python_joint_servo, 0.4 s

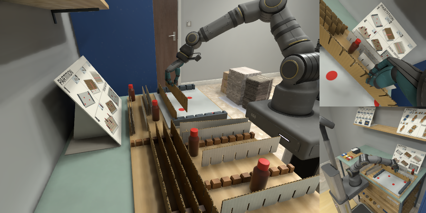R joints 89 36 56 100 -4 32 -43, 459 -273 123, 0 2 -100, 100 3 0, 0, tips 13 33 104, 18 44 105, 4 44 104. Torso joints 583. Base. Camera 662 514 402, -15 -89 -44, -98 19 -5
arm.servo_j([1.548, 0.620, 0.979, 1.737, -0.074, 0.555, -0.756])
arm.gripper.move(0.000)
arm.move_thumb(0.013, 0.033, 0.104)
arm.move_index(0.018, 0.044, 0.105)
arm.move_middle(0.004, 0.044, 0.104)
torso.move(0.583)
base.move(0.000, 0.000, 0.000)

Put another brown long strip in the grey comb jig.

arm.servo_j([1.494, 0.608, 0.923, 1.759, -0.112, 0.503, -0.722])
arm.move_thumb(0.013, 0.046, 0.099)
arm.move_index(0.017, 0.036, 0.101)
arm.move_middle(0.004, 0.040, 0.102)
